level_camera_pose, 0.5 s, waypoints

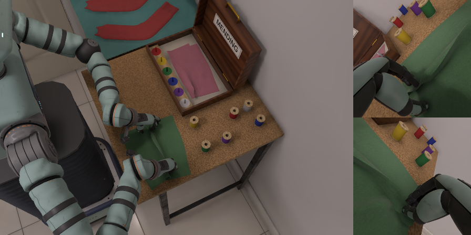R -38 1170 363, 1 100 0, 92 -1 38, 0, tips 14 35 102, 17 47 104, 4 45 105. L -108 1176 527, 2 100 0, -92 2 -39, 31, tips 12 -13 104, 17 -49 103, 4 -65 104. Base. Camera 1189, 0 90 44, 100 0 0
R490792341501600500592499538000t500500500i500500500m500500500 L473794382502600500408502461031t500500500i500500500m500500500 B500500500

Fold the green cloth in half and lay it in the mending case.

R491793341500600500592499538000t501514494i500489496m500494497 L473795382502600501408502461000t502477495i500513497m500511499
